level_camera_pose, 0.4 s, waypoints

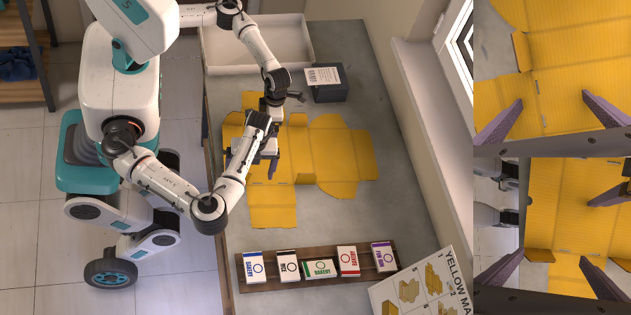R 152 1551 971, -1 100 0, 100 1 4, 118. L 222 1598 1171, 0 100 0, 4 0 -100, 127. Base. Camera 1613, 6 83 55, 100 -7 0
R538888493499600500600501504118 L555900543500600500504500400127 B500500500

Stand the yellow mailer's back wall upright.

R548884493501600500600499503116 L555904543499600502504502400128
